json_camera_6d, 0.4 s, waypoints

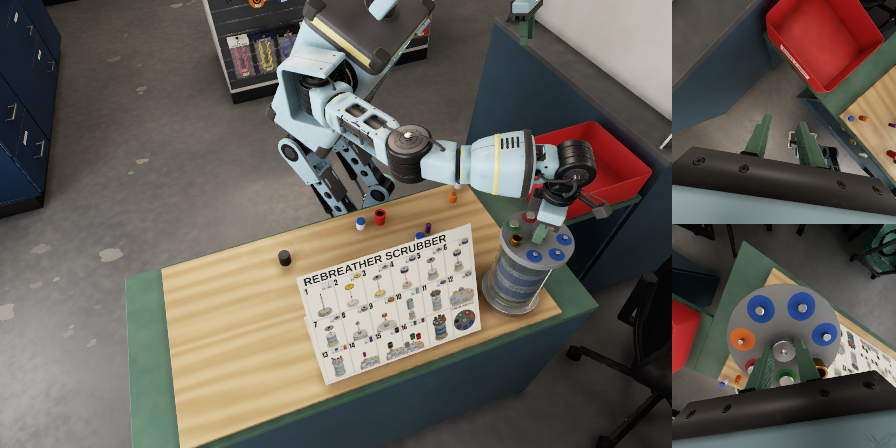R 457 18 986, 5 63 78, -44 71 -54, 28. L 576 -562 1326, 25 72 65, -60 64 -48, 34. Base. Camera 1084, -5 -62 -78
{"right": {"position": [0.457, 0.018, 0.986], "rotation": [0.894, 0.315, -0.317, -0.444, 0.713, -0.543], "gripper": 0.028}, "left": {"position": [0.576, -0.562, 1.326], "rotation": [0.758, 0.272, -0.593, -0.603, 0.638, -0.479], "gripper": 0.034}, "base": [0.000, 0.000, 0.000]}

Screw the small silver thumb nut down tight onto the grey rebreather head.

{"right": {"position": [0.458, 0.019, 0.986], "rotation": [0.213, 0.755, -0.620, -0.976, 0.201, -0.090], "gripper": 0.022}, "left": {"position": [0.576, -0.562, 1.325], "rotation": [0.758, 0.272, -0.593, -0.603, 0.638, -0.479], "gripper": 0.034}, "base": [0.000, 0.000, 0.000]}
